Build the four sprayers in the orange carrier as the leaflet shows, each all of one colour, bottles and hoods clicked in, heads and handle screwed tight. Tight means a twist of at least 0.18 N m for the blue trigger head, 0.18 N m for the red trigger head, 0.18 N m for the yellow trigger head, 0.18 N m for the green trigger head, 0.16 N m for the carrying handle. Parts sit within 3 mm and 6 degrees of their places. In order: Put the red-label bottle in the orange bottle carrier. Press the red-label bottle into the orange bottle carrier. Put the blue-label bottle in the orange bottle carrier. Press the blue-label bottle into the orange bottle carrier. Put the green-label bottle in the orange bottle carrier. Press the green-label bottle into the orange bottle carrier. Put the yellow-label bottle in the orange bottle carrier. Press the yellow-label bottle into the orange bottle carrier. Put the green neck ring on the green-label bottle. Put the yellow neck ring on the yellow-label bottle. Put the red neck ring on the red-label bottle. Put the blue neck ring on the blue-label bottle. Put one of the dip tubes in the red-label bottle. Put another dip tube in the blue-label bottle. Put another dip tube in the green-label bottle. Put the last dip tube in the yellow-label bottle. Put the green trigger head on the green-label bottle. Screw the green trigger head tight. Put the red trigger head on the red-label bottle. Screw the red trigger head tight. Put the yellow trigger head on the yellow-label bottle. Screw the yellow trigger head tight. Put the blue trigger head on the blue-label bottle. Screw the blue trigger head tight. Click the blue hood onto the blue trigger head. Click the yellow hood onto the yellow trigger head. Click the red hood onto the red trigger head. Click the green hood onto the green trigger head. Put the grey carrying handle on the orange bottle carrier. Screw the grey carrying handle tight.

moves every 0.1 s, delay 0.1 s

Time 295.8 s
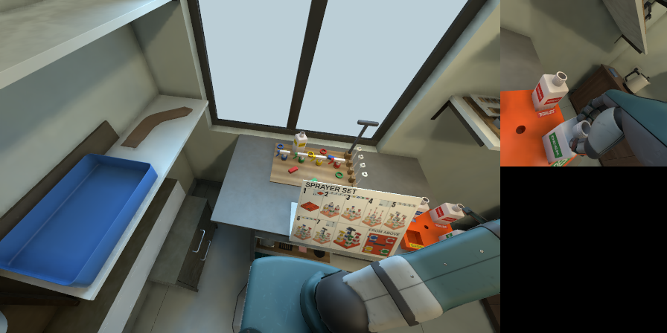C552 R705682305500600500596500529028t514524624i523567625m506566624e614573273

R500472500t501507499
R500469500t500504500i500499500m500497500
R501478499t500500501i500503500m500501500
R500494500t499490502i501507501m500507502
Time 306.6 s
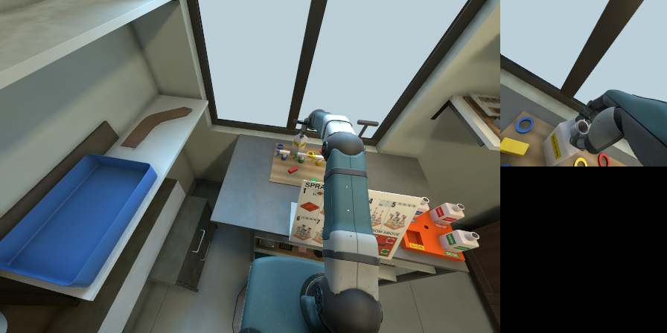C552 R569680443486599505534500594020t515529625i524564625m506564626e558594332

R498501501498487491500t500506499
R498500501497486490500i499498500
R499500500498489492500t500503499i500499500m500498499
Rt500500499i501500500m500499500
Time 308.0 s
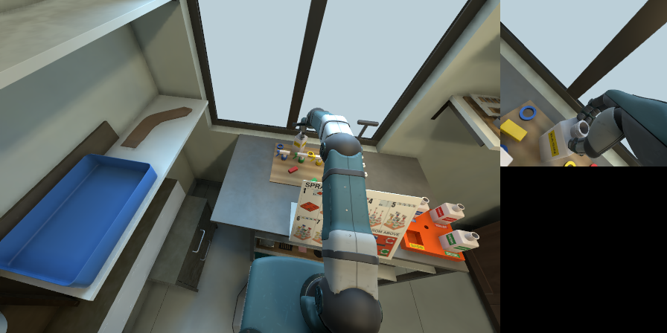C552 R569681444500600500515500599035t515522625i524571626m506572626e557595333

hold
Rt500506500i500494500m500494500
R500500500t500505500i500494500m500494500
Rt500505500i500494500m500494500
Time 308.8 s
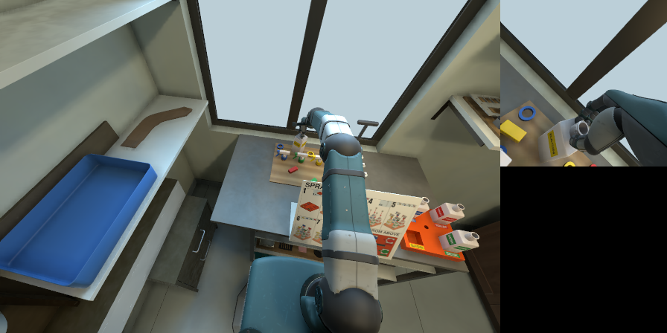C552 R569680444500600500515500599020t515528624i524562626m507563625e557596333

Ri499493497
Ri499492497m500492497
Rm500492497
hold
R500498500
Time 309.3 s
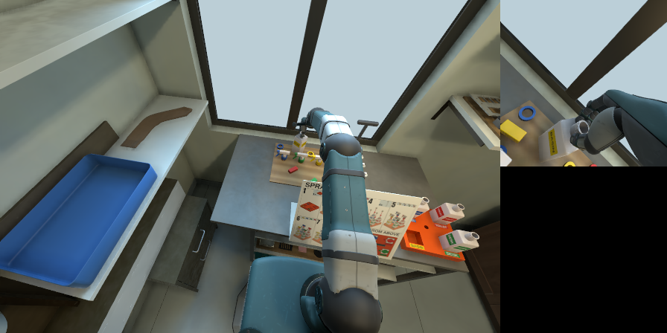C552 R569680444500600500515500599018t516530624i524562625m506563625e557596333

R502488499
R506478497500501500500
R517471492500503500500
R528468488500504500500
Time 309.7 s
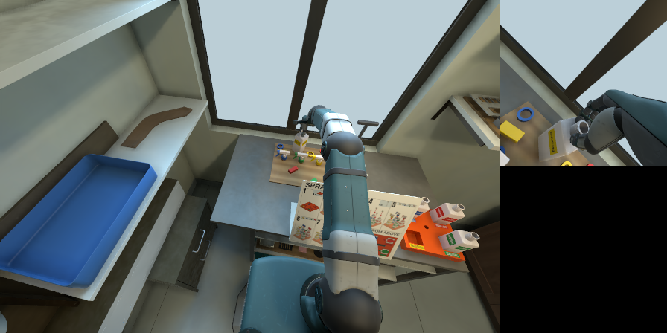C552 R571676443500600500515500599018t516530624i524562625m506563625e557592332

R536465485499505500500
R540464483499506500500
R541463481500507500500
R542464480500507500500
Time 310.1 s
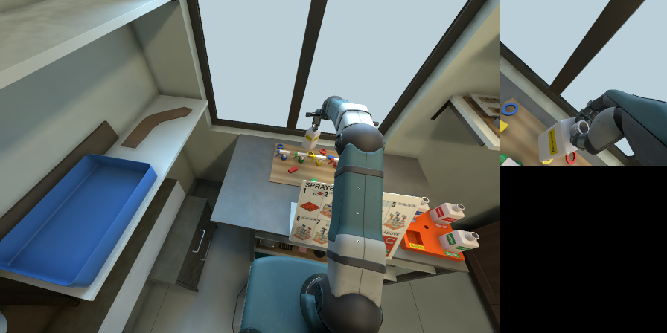C552 R584662437500600500522500597018t516530624i524562625m506563625e562582327

R543465477499507500500t500516495
R542468474499507500500
R541471470500507500500
R541474466500508500500
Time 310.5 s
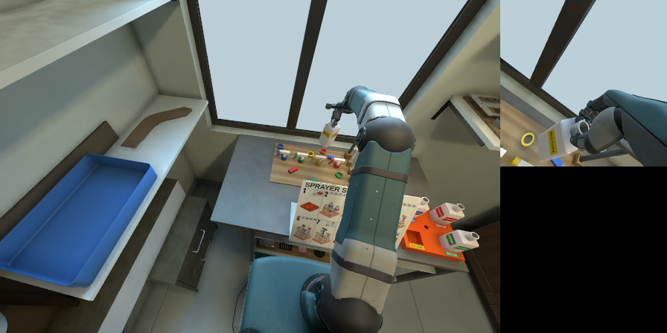C552 R601648428500600500532500595018t515530624i524562625m506563625e568571319

R539479462500508500500
R538483458499508500500
R536488455499508500500
R534491453499508500500
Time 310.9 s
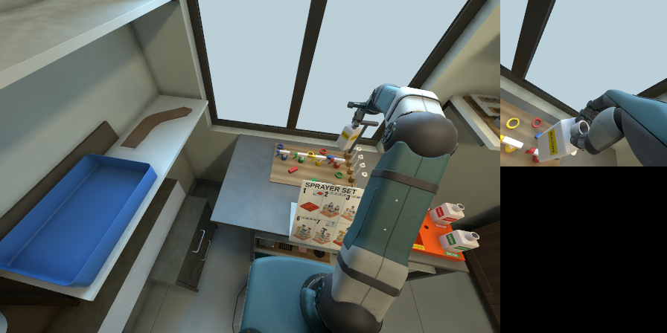C552 R617638413500600500543500590018t515530624i524562625m506563625e572561308

R532495450500508500500
R530498448500509500500
R529499448499509500500
R529500448499509500500
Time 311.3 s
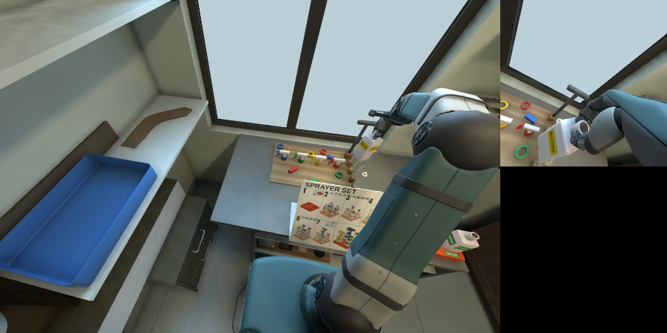C552 R630636392500600501554499584018t515530624i524562625m506563625e573552296

R530500448499509500500
R529500448499510500500
R529499448500510500500
R529500447499511500500
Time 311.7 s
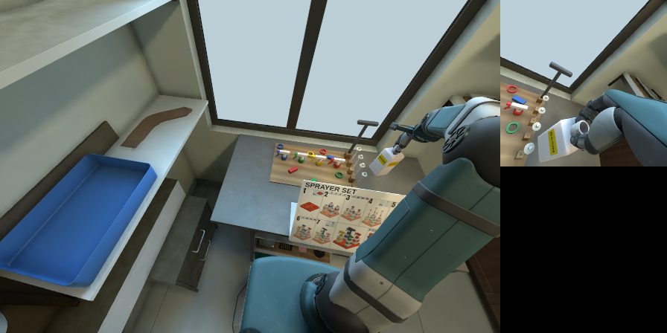C552 R642636371500600500565500576018t515530624i524562625m506563625e574546286

R530500447499511500500
R530500447499511500500
R530500447499511500500
R529501447499511500500
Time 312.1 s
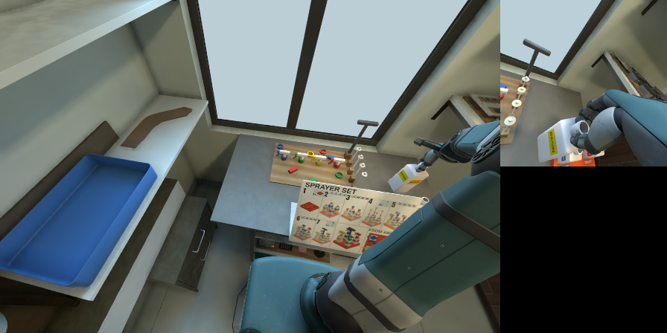C552 R653636349500600500576500565018t515530624i524562625m506563625e574543277

R529503447500511500500
R529506447500512500500
R528513449500511500500
R526521453499510500500
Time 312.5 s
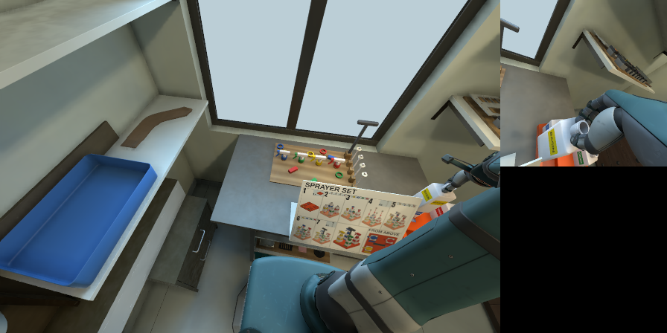C552 R665637328500600500586500551018t515530624i524562625m506563625e576542270

R520530464499507500500
R513537476500505500500
R507546487
R503550495
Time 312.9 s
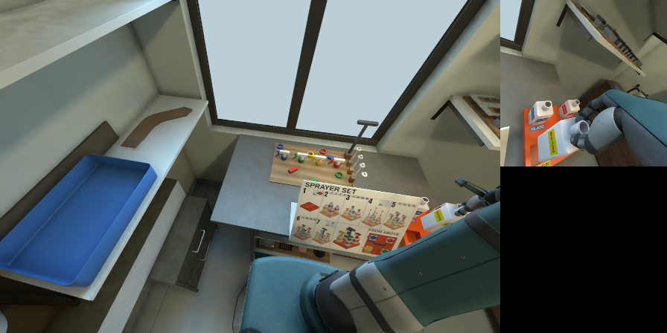C552 R673649314499600500591501541018t515530624i524562625m506563625e583545269

R500544498
R500532499500500499500
R500516499
R500506500
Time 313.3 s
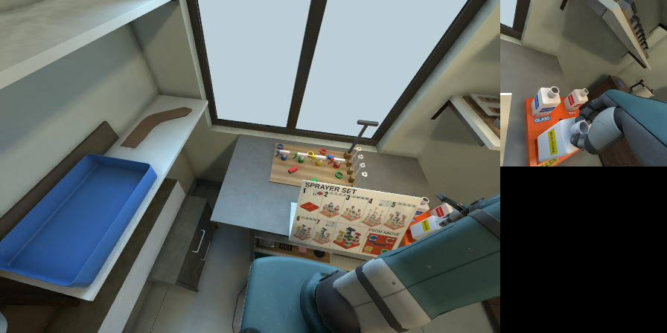C552 R673667312500600500592500540018t515530624i524562625m506563625e592551273

hold
hold
R501502501498498501500
R503505503497497502500
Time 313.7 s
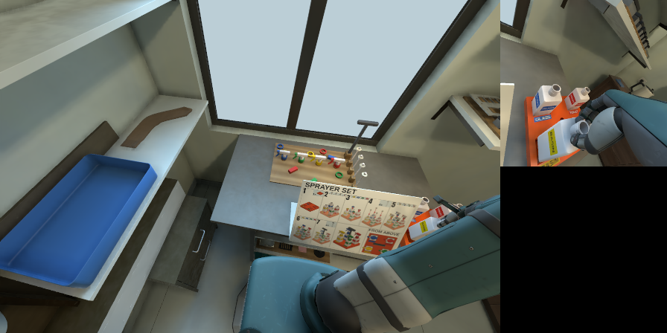C552 R673669312500600500592500540018t515530624i524562625m506563625e593552273

R505507504496497503500
R505508503497497503500
R503507502498498501500
R502506501
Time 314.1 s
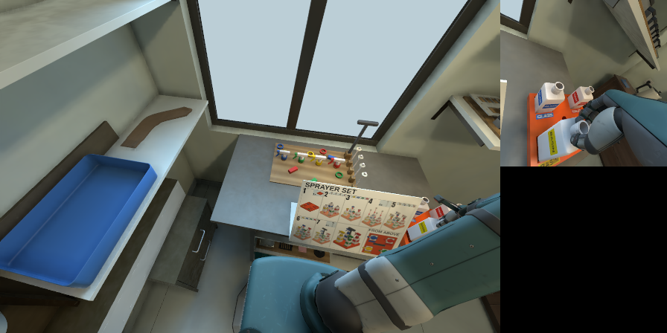C552 R675672313496600495590505544018t515530624i524562625m506563625e596555275

R502504502
R504502502
R503502502
R501503501500500500500
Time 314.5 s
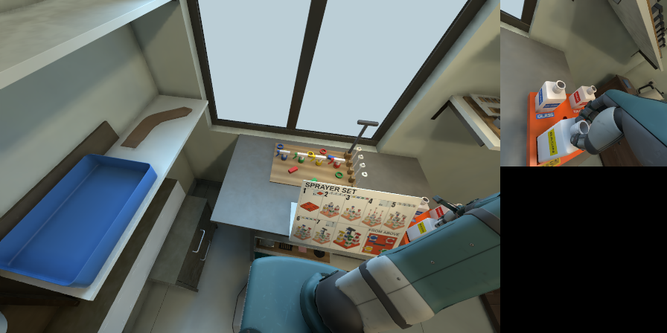C552 R676673314497600495589505545018t515530624i524562625m506563625e597556275

R499504500
R499506499
hold
hold
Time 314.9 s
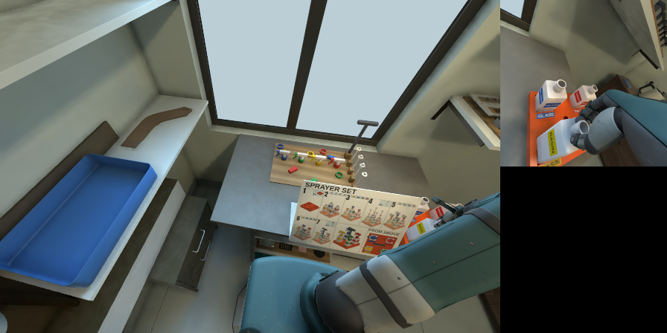C552 R676675314496600495589506545018t515530624i524562625m506563625e598557276

hold
R494503497502500496500
R489507494503501493500
R490511494503501494500
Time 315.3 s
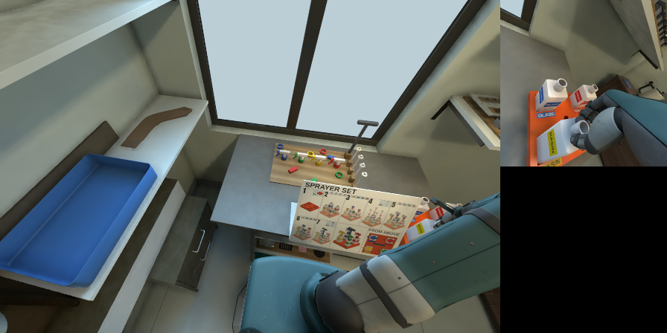C552 R675676314498600496589503545018t515530624i524562625m506563625e598557276

R496513497t500512497i499494499m500494498
R499510500t500504499i500498499m500498499
Rt500499500i500501500m500501500
Rt500497500i500503500m500503500
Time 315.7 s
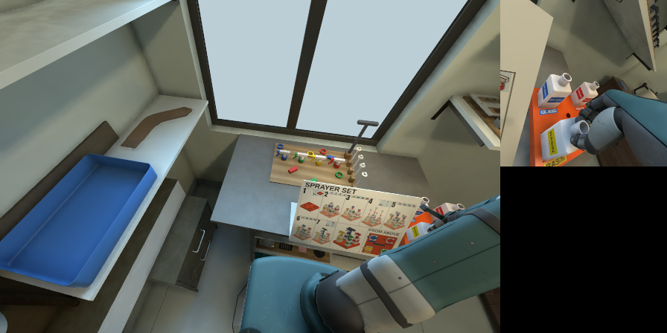C552 R673681312504600498590497544019t515529624i524562625m506563626e599558276

Rt500495500i500505500m500505500
hold
Rt500499500
Ri500502500
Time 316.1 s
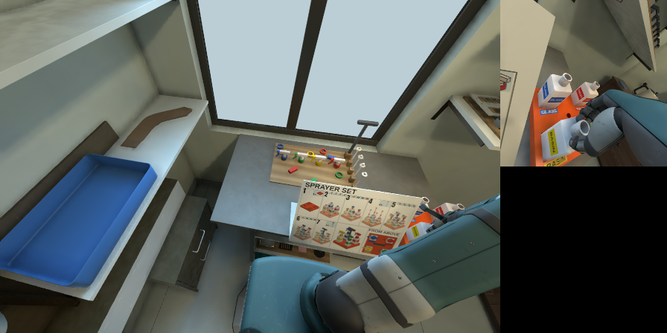C552 R673681312504600498590498544028t515525624i524567625m506568626e599558276

Rt501500500m500501500
hold
Rt500499500
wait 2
R500504500
R500509500
R500511500
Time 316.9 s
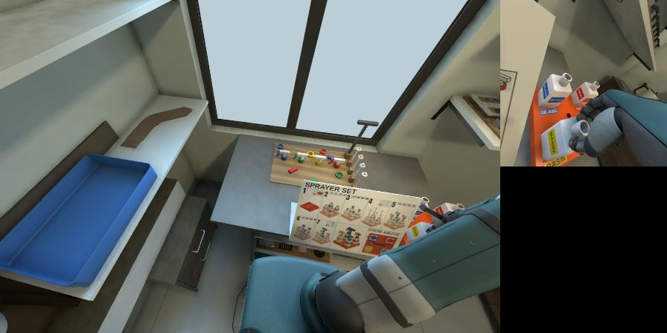C552 R673681312504600498590497544030t515524624i524569625m506569626e600558276

R500514500t500501500
R500516500t500502500
R500519499t501502501
R500519499500500499500
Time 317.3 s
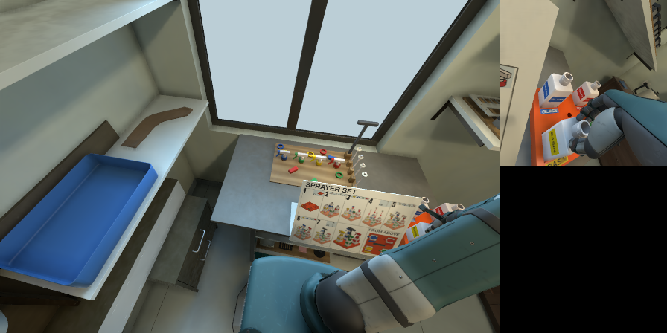C552 R674682313503600498590498544031t514524624i524569625m506569626e601559277

R500518499t501503500i499498500m500498499
R500512499t501508499i499495499m500495498
R500505499t502514497i499492498m500493497
R500495499i499493498m500495498
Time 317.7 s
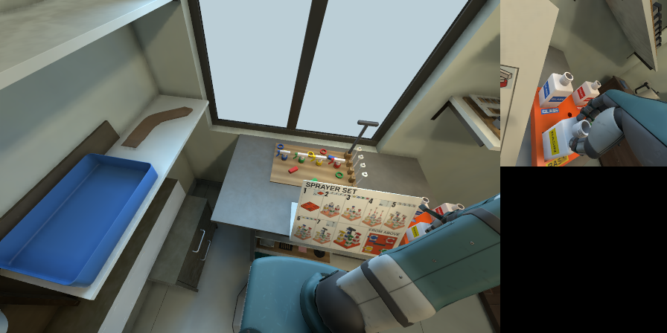C552 R674682313503600498590498544029t514524624i524569625m506567625e601559277

R501484500t502510498m500495499
R500473499t500503500i500498500m500496500
R500470499t500501500i500500501m500498500
R500479500t500499501i500502501m500501500
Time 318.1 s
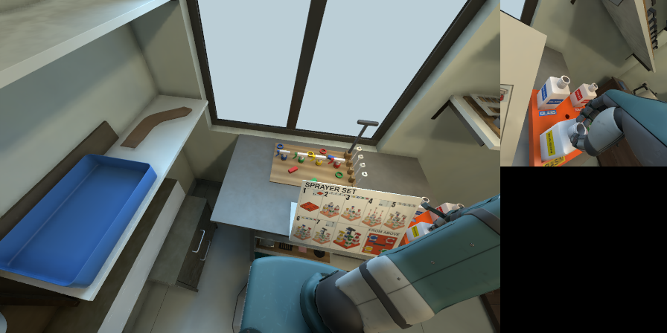C552 R673676312504600498590497544019t516531623i523564624m506565624e597555275

R500493500t499492502i500506501m500506501
hold
hold
Rt500498500
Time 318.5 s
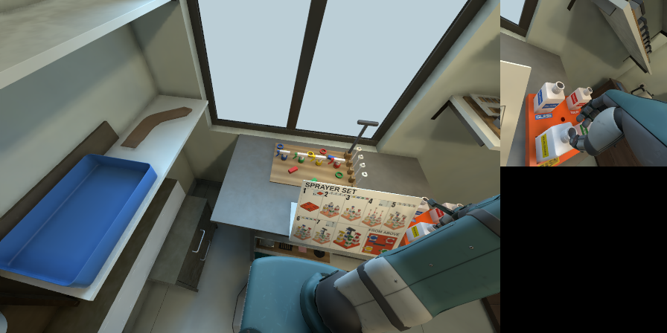C552 R673671312504600498590497544027t515526624i523568625m506568625e594553274

Rt500496500i500506501m500497498
Rt500485502i498515502m499484487
Rt500473501i495527501m499477469
Rt501471498i495529497m500480461
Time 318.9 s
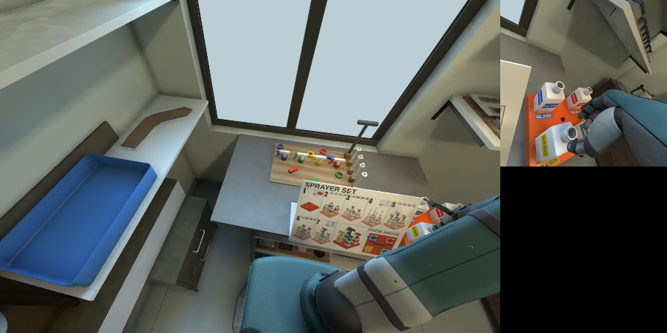C552 R673671312504600498590497544039t515515626i522581627m505557616e594553274

Rt501479496i495519496m501493470
Ri496508497m501500483
Rm500500491
Rt500498500m500499495
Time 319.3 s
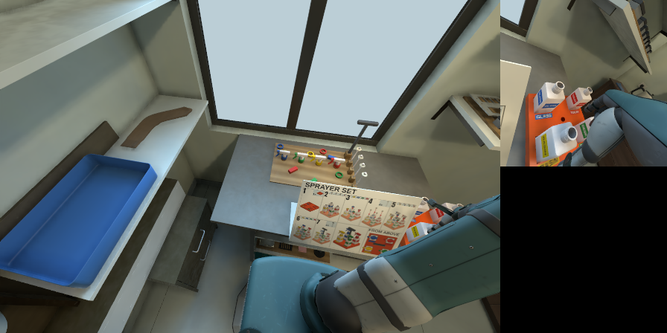C552 R673671312504600498590497544070t515489623i516603625m506545578e594553274

hold
Rt500504501i500497500
Rt500517502i500488501
hold
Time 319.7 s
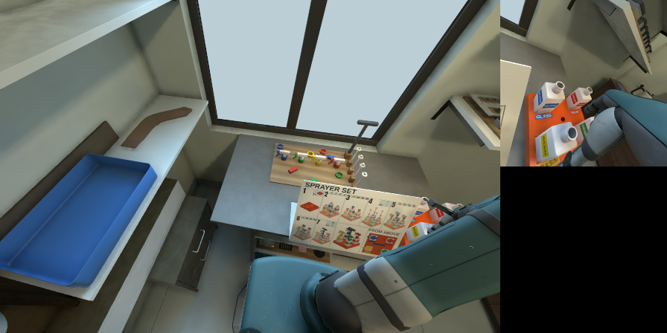C552 R673671312504600498590497544066t516491624i516599626m506543574e594553274

Rt500512500i500493499
Rt500509499i500493499
Rt500509500i500490500
Rt500503500i500497500
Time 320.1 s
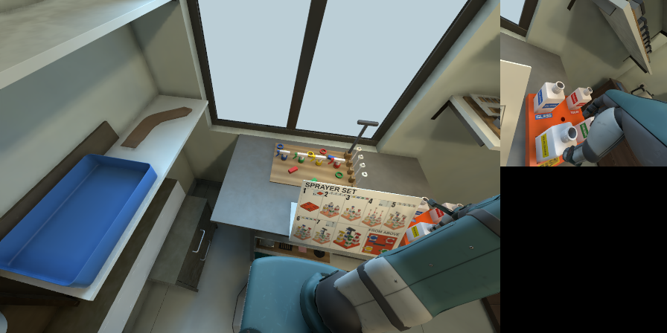C552 R673671312504600498590497544042t516508624i516586626m506543574e594553274

Ri500499500
Rt500502500i500497500
Rt500509499i500490499m500500498
Rt500499500i499500500m501500500
Rt500499500i500501500m500500501
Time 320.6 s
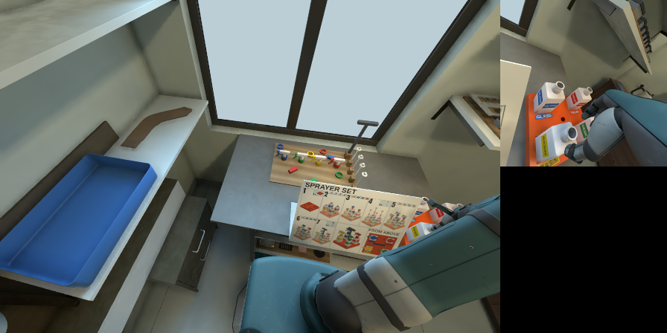C552 R673672312504600498590497544033t516514624i516579625m506543574e594553274

R501500501m500500501
R502499510500499500500
R503498522500496500500
R503497537500494500500
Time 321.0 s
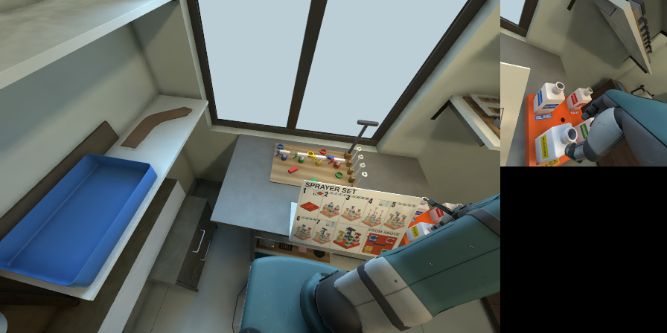C552 R673671314504600499589497545034t515513624i515580625m506543574e594553274

R501495550500492501500
R496494556500491501500
R491495557501491500500
R484496557501491500500
